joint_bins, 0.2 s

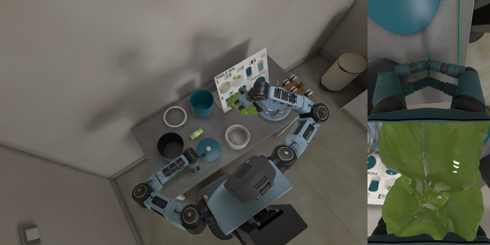R joints 80 78 -53 126 93 -98 -52, 422 -289 337, 33 6 -94, -17 98 0, 0, tips 19 -3 132, 19 7 133, -19 3 133, -19 -7 132. L joints 67 40 -93 123 65 -85 76, 333 91 64, 0 0 -100, -99 16 0, 0, tips 19 5 108, 19 -5 108, -19 -5 108, -19 5 108. Torso joints 668. Base. Camera 91 176 1313, 38 -14 -91, -52 -85 -9

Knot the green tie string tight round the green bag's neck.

128 128 128 128 128 128 128 1 128 128 128 128 128 128 128 128 128 128 128 128 137 135 132 140 139 122 103 0 128 128 128 128 128 128 128 128 128 128 128 128 128 128 128 128
